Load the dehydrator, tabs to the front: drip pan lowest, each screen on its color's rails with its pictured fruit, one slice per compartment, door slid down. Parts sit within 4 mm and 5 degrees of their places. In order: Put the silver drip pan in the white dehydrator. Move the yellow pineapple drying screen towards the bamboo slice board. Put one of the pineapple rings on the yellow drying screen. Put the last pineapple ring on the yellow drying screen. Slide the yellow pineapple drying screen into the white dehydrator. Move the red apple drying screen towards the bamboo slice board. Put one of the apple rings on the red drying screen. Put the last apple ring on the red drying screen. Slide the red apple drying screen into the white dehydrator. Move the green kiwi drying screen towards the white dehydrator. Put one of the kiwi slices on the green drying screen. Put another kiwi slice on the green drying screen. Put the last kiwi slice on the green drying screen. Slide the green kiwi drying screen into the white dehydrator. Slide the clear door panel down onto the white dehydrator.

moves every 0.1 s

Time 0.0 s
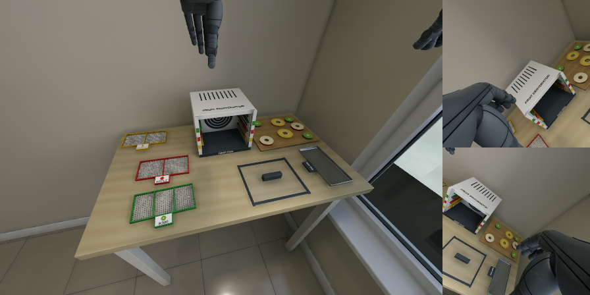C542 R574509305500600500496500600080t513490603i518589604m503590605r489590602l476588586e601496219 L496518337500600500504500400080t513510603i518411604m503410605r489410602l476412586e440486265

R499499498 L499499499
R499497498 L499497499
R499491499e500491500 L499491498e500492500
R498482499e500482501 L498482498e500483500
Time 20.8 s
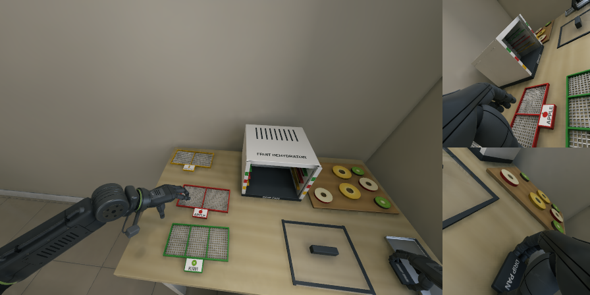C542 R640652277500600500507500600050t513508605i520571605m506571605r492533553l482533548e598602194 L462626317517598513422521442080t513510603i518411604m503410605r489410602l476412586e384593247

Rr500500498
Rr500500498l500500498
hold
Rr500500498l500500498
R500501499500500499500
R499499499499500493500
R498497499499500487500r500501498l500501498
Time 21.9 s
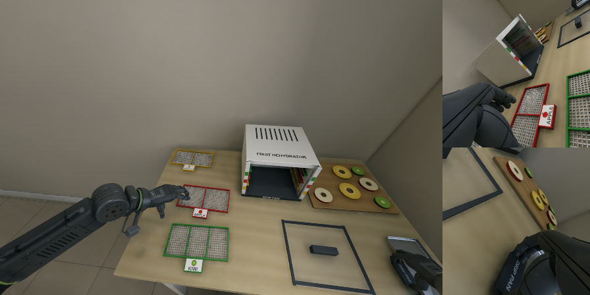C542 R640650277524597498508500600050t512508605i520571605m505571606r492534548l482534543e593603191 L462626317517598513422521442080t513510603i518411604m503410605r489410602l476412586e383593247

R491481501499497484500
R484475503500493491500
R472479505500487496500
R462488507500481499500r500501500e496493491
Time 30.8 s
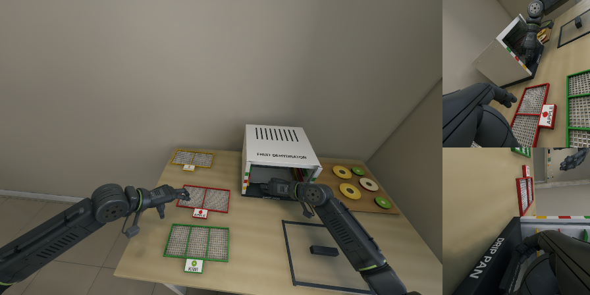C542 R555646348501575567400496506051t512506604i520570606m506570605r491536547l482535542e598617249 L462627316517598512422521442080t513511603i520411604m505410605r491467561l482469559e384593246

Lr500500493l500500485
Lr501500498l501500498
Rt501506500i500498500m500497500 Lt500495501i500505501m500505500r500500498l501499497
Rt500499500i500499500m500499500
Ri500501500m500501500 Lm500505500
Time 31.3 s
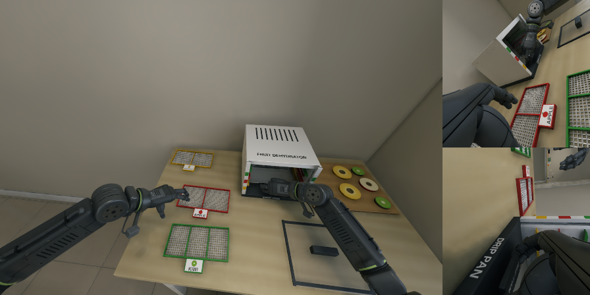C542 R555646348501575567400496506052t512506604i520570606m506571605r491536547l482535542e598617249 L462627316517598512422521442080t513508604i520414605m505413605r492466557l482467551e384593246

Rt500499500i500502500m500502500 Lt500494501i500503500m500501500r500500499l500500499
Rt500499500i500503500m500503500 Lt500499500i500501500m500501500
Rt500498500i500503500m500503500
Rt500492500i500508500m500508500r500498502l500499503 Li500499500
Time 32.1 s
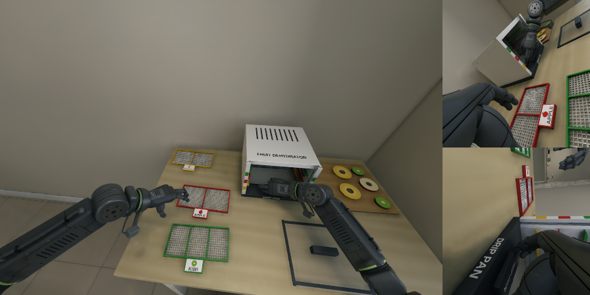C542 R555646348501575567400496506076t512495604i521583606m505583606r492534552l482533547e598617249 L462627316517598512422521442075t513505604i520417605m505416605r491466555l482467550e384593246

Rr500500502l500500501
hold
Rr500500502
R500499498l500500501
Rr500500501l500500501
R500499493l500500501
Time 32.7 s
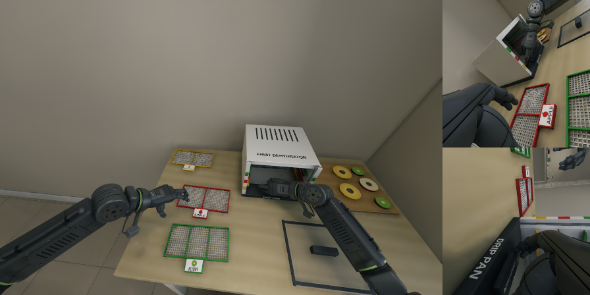C542 R555646348501575567400496506076t512494604i520584606m505583606r492535554l482533548e598617249 L462627316517598512422521442075t513505604i520417605m505416605r491466555l482467550e384593246

R499498485r500499501l501500501
R498496475l501500501 L494500500
R497495467 L483502501500501501500
R498494462499501501500l500500501 L466505502500502503500
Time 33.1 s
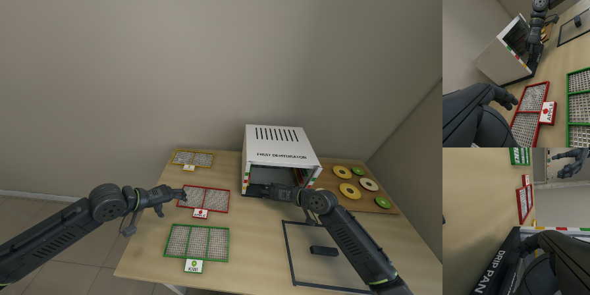C542 R554645341501575567400496506076t512494604i520584606m505583606r492534555l482533549e600616243 L461627316517598512421521442075t513505604i520417605m505416605r491466555l482467550e383591245

R502492458497503502500 L448508504500504505500
R511489459493507505500e512491463 L433510506501505506500
R524485462489512509500e513487464 L424511508501505506500
R534483468485516512500e514485468 L420511508501505506500
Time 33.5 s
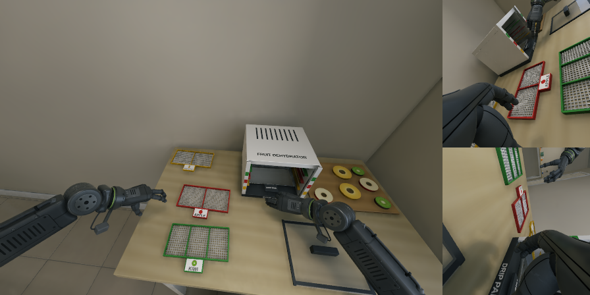C542 R559641327502580560402490516076t512494604i520584606m505583606r492534555l482533550e604613231 L438631319511599512417516447075t513505604i520417605m505416605r491466555l482467550e377579241

R542482472482518514500e514482472 L418511508500505507500
R545481474481519514500e513482475 L418511508501506507500
R546481475481519514500 L418511508500506507500
R546481475481519514500 L418512507501506507500
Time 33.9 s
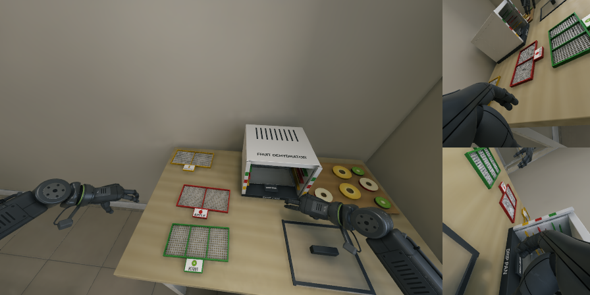C542 R573635318499591542410481539076t512494604i520584606m505583606r492534555l482533550e609607222 L410635322505599512413510452075t513505604i520417605m505416605r491466555l482467550e375573238

R546481475481520515500 L418512507500505508500
R545481476481520514500 L421512507501505508500
R544482477482519514500 L425511507500505507500
R539485480484516512500 L437510506500505506500
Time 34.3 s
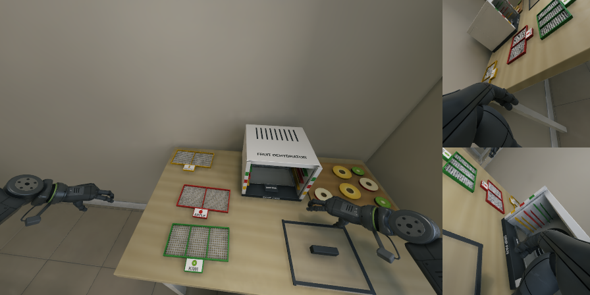C542 R586630311492596525422478559076t512494604i520584606m505583606r492534555l482533550e611602215 L386638324499599513410504457075t513505604i520417605m505416605r491467555l482467550e376577241

R531488483488513510500 L452508504500504505500
R522492488491509506500 L470505502
L485503500
hold
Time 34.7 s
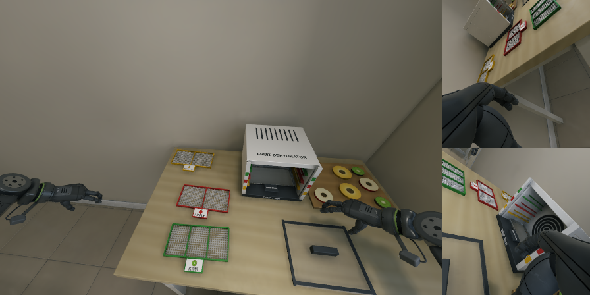C542 R594627306486598515432479571076t512494604i520584606m505583606r492534555l482533550e612600212 L373640325496599513409501460075t513505604i520417605m505416605r491467555l482467550e378581246

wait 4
L500499499
hold
R501500499
hold
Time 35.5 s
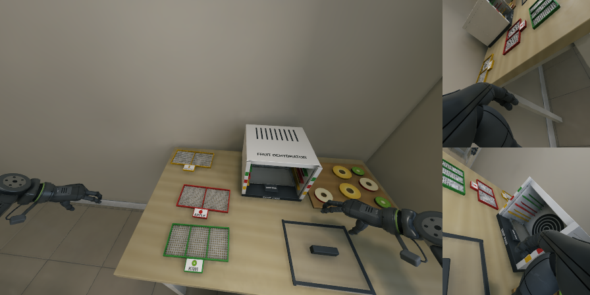C542 R594627306486598514432480571076t512494604i520584606m505583606r492534555l482533550e612600212 L373640325495599513408500460075t513505604i520417605m505416605r491467555l482467550e378581246

hold
Le498494502
R501499498 Le495486503
Le494481503
L500499499e494479504
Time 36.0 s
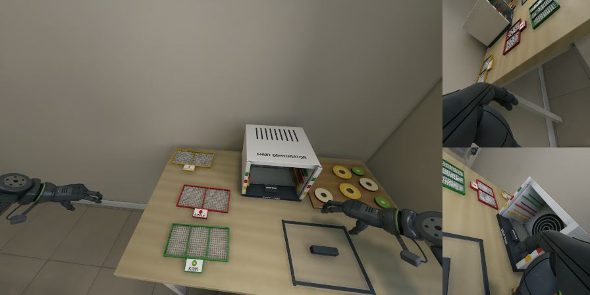C542 R594627306486598514432480571076t512494604i520584606m505583606r492534555l482533550e612600212 L373640325495599513408500460075t513505604i520417605m505416605r491467555l482467550e377578247

L500499499500500500500e495479505
L500499499e496480506
Le497482506
Le498484505
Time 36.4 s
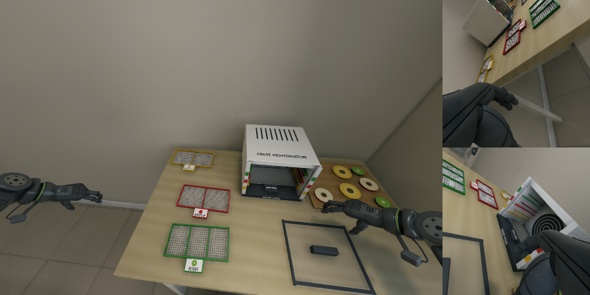C542 R594627306486598514432480571076t512494604i520584606m505583606r492534555l482533550e612600212 L373640326495599513408500460075t513505604i520417605m505416605r491467555l482467550e376571249

Le498485506
Le499486505
Le499487507
Le500486506
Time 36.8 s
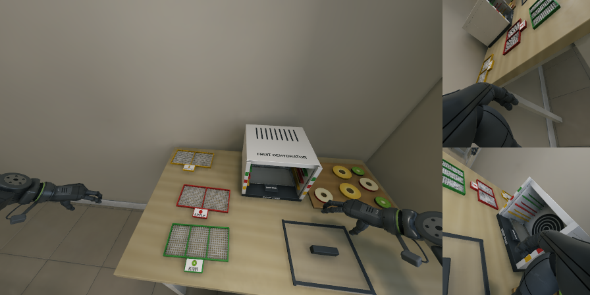C542 R594627306486598514432480571076t512494604i520584606m505583606r492534555l482533550e612600212 L373640326495599513408500460075t513505604i520417605m505416605r491467555l482467550e375566250

Le500487507
Le500488508
Le501486507
hold
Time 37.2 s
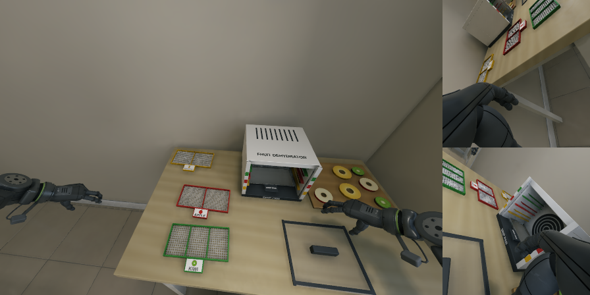C542 R594627306486598514432480571076t512494604i520584606m505583606r492534555l482533550e612600212 L373640326495599513408500460075t513505604i520417605m505416605r491467555l482467550e375562253

Le501490505
hold
hold
hold
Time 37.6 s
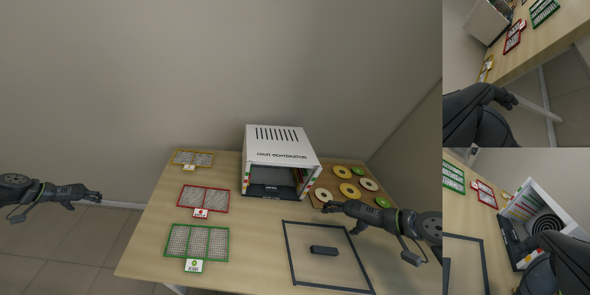C542 R594627306486598514432480571076t512494604i520584606m505583606r492534555l482533550e612600212 L373640326495599513408500460075t513505604i520417605m505416605r491467555l482467550e376560254

hold
hold
B500500499
B501499492
B502498479
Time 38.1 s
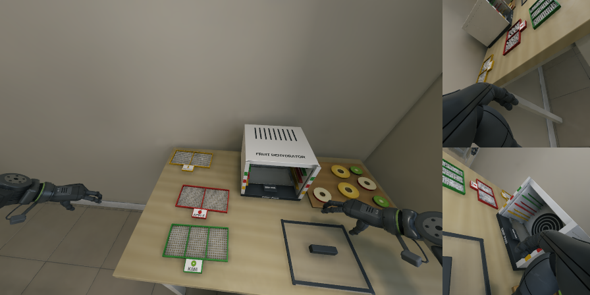C542 R594627306486598515432480571076t512494604i520584606m505583606r492534555l482533550e612600212 L373640326495599513408500460075t513505604i520417605m505416605r491467555l482467550e376560254

B503496464
B504494452
B505493442
B505492433
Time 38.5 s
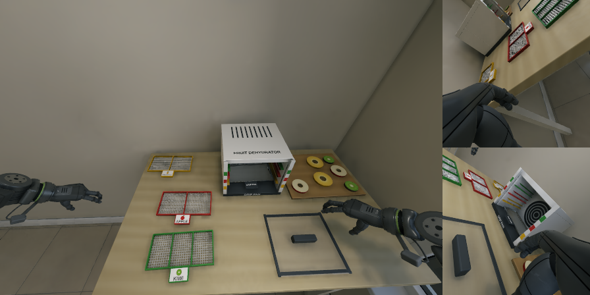C542 R594627306486598514432480571076t512494604i520584606m505583606r492534555l482533550e612600214 L373640325495599513408500460075t513505604i520417605m505416605r491467555l482467550e375560250

R501500499 B505492427
B505491425
B506492425
B506492428
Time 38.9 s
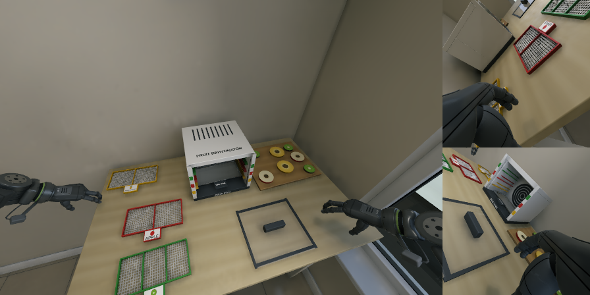C542 R594627306486598515432480571076t512494604i520584606m505583606r492534555l482533550e611600215 L372640325495599513408500460075t513505604i520417605m505416605r491467555l482467550e374560250

B505493434
B504493443
B504494453
B503496466
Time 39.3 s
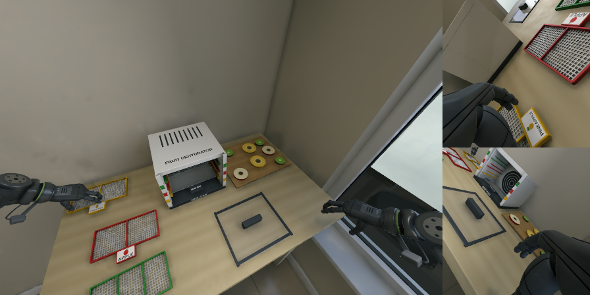C542 R594627306486598515432480571076t512494604i520584606m505583606r492534555l482533550e611600213 L372640325495599513408500460075t513505604i520417605m505416605r491467555l482467550e375560252

B502498480
hold
L499500499500500500500
hold
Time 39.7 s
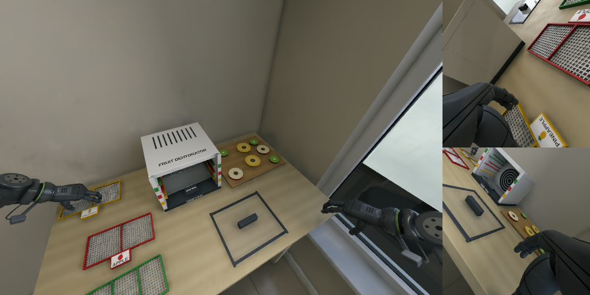C542 R594627306486598515432480571076t512494604i520584606m505583606r492534555l482533550e612600212 L373640325495599512408500460075t513505604i520417605m505416605r491467555l482467550e376560254

L500499499
hold
hold
hold
hold
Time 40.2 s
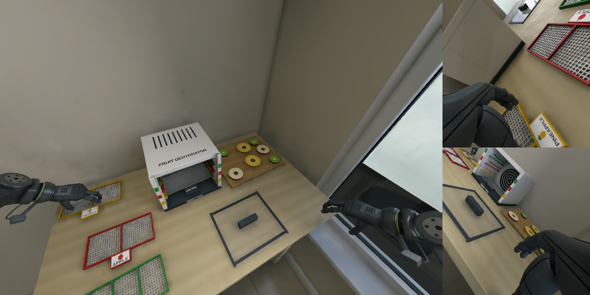C542 R594627306486598514432480571076t512494604i520584606m505583606r492534555l482533550e612600212 L372640325495599512408500460075t513505604i520417605m505416605r491467555l482467550e376560254

L499508495
L498516492500499500500
L497523492e502514500
L497524495
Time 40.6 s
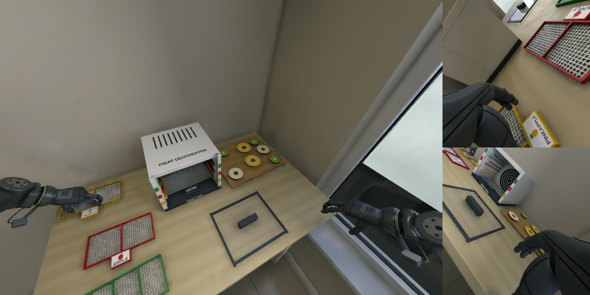C542 R594627306486598514432480571076t512494604i520584606m505583606r492534555l482533550e612600212 L372644324495599512409500459075t513505604i520417605m505416605r491467555l482467550e376562254

L497522498501499501500
L499519501
L500512501
L500506500500500500500
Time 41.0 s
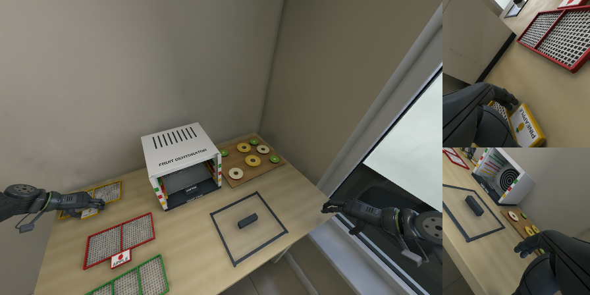C542 R594627306486598514432480571076t512494604i520584606m505583606r492534555l482533550e612600212 L371651324494599513409500458075t513505604i520417605m505416605r491467555l482467550e377566256

hold
hold
hold
Lt500496500i500503500m500503500
Lt500494500i500505500m500505500
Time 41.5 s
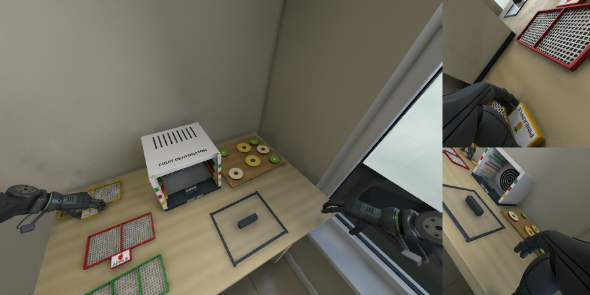C542 R594627306486598514432480571076t512494604i520584606m505583606r492534555l482533550e612600212 L371652324494599513409500459072t513503604i520419605m505418605r491467555l482467550e377566257

Li500505500m500505500
Lt500494500i500505500m500505500
Lt500494500i500505500m500505500
Lt500494500i500505500m500505500
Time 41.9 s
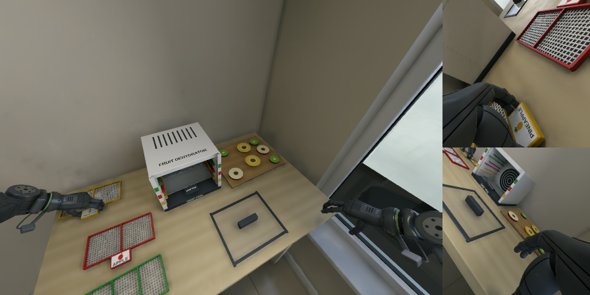C542 R594627306486598514432480571076t512494604i520584606m505583606r492534555l482533550e612600212 L371652324494599513409500459058t513495604i520424605m505424605r491467555l482467550e377566257

Lt500495500i500505500m500505500
Lt500495500i500505500m500505500
Lt500499500i500501500m500501500
Lt500486499i500506500m500505499r500500499l500500499
Lt501473496i499512500m500511498r500500498l500500498
Lt502465492i499517499m500516497r500500497
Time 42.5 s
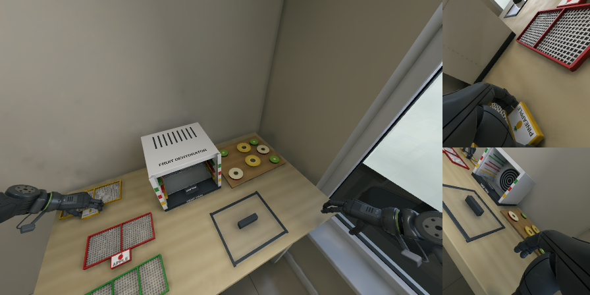C542 R594627306486598514432480571076t512494604i520584606m505583606r492534555l482533550e612600212 L371652324494599513409500459053t513492604i520426605m505426605r491467554l482467549e377566257

Li499518499m500517497l501500498
Lt502467492i499520498m500519496r500500498l501499498
Lr500500498
Lr500500498l500500498
hold
Lt503466491m499518496r500500498l500500498
hold
L500495498502500501500
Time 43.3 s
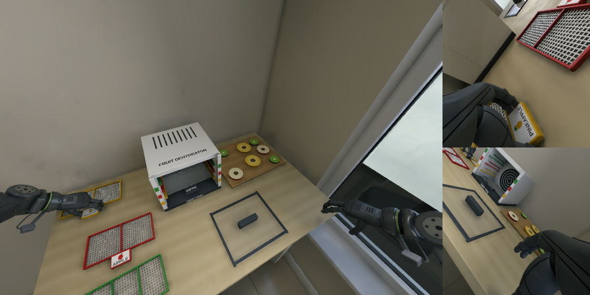C542 R594627306486598514432480571076t512494604i520584606m505583606r492534555l482533550e612600212 L371652324494599513409500459052t513491605i520427605m505427605r492467550l482466545e377566257

L500485498506500502500r500499499l500499499e493495482
L506476493509501504500
L514472484510504505500
L530475471509509504500
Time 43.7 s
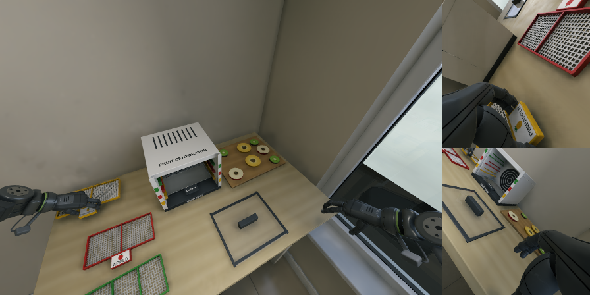C542 R594627306486598514432480571076t512494604i520584606m505583606r492534555l482533550e612600212 L373646322491598520408500460052t513491605i520427605m505427605r492466548l482465544e375563248

L546484457506514502500r500499499l500499499
L558493446503518500500
L564498440501520499500
L565500438500521499500
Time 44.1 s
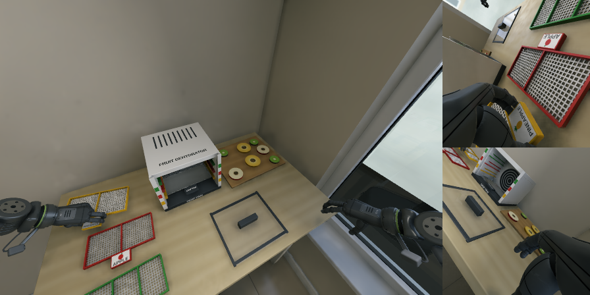C542 R594627306486598514432480571076t512494604i520584606m505583606r492534555l482533550e612600212 L389642307493596527403499476052t513491605i520427605m505427605r492465547l481464543e372558232

L566500438500521499500r500499499
L566500438499521499500
L567500438499521499500
L568500440499522499500
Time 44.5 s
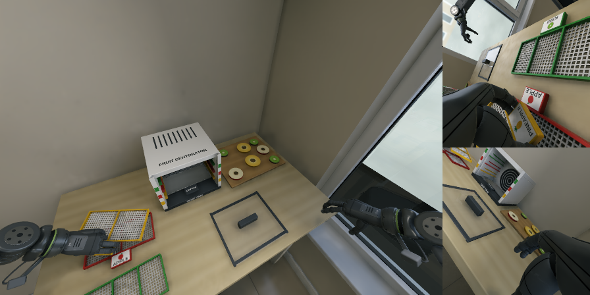C542 R594627306486598514432480571076t512494604i520584606m505583606r492534555l482533550e612600212 L411642288499596528400499500052t513491605i520427605m505427605r492464547l481464543e373554223

L571500444499523499500
L575500457499523499500
L580500477499524499500
L583500500499524499500
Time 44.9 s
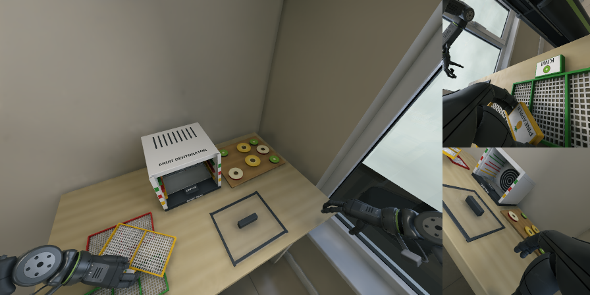C542 R594627306486598515432480571076t512494604i520584606m505583606r492534555l482533550e612600213 L435643273506596527403499525052t513491605i520427605m505427605r492464547l481464543e372555226

L583500520499523499500e509543587
L582500532500522499500
L580500538500521499500
L580500540500521499500
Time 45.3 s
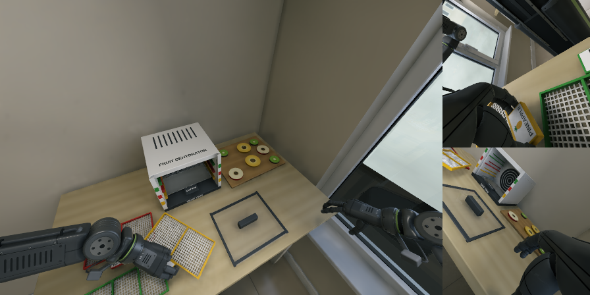C542 R594627306486598514432480571076t512494604i520584606m505583606r492534555l482533550e612600212 L459643280512596524412500547052t513491605i520427605m505427605r492464547l481464543e378570256

L580499540500521499500
L580499540501521500500e569522584
L580498540501520500500e576517574
L580499541501520500500e581513564
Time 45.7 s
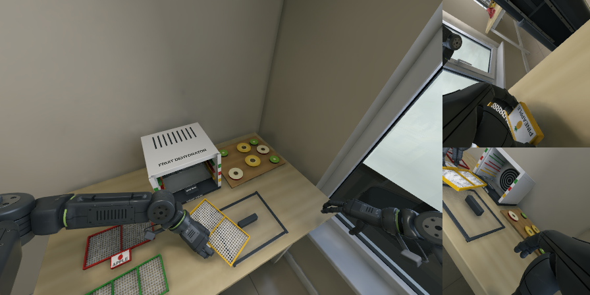C542 R594627306486598514432480571076t512494604i520584606m505583606r492534555l482533550e612600212 L485643293518596520425500567052t513491605i520427605m505427605r492464547l481464543e398578284

L580499541501520499500e586513552
L577499540500520499500e588511541
L573498537500519499500e588509530
L562498531500517499500e579506520
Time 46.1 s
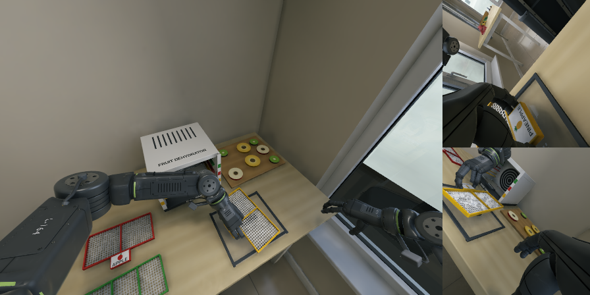C542 R594627305486598514432480571076t512494604i520584606m505583606r492534555l482533550e611600212 L514643309522597514445500583052t513491605i520427605m505427605r492464547l481464543e426582300

L548498523501513499500e563503511
L531499515501508499500e543500506
L516499508e523501502
Le510501501
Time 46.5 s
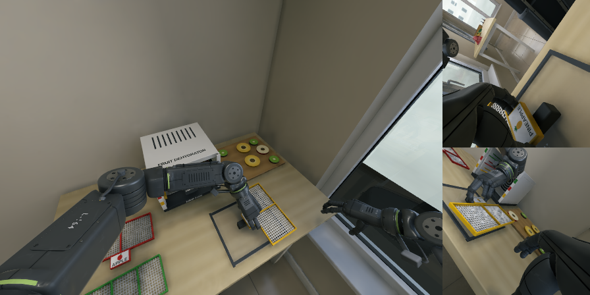C542 R594627305486598514432480571076t512494604i520584606m505583606r492534555l482533550e611600211 L527643315524596512455500589052t513491605i520427605m505427605r492464547l481464543e443583303

hold
hold
hold
hold
hold
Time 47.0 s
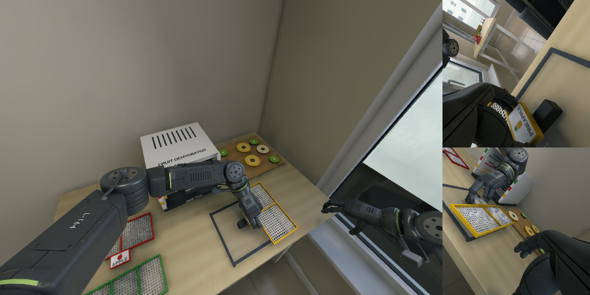C542 R594627305486598514432480571076t512494604i520584606m505583606r492534555l482533550e611600212 L528643316524596512455500589052t513491605i520427605m505427605r492464547l481464543e444583303

L498500499
L497500499
hold
hold
L499499499
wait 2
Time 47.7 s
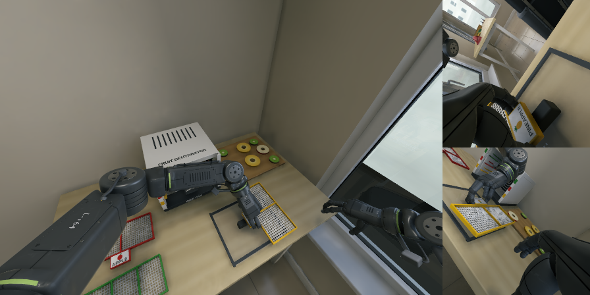C542 R594627305486598514432480571076t512494604i520584606m505583606r492534555l482533550e611600212 L527643316524596512455500589052t513491605i520427605m505427605r492464547l481464543e443583303

B502497500
B506487501
B512474502
B518462502
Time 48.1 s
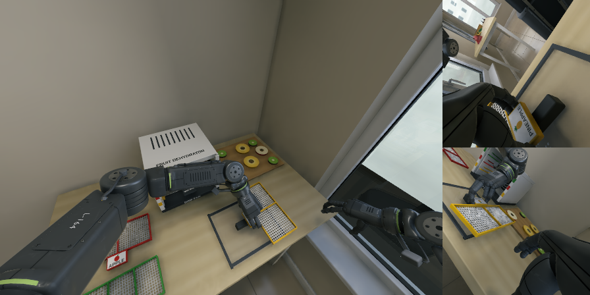C542 R595626306486598515432480571076t512494604i520584606m505583606r492534555l482533550e615600214 L528643316525596512455500589052t513491605i520427605m505427605r492464547l481464543e448583305

B523454502
B525450503
B524451503
B521457502
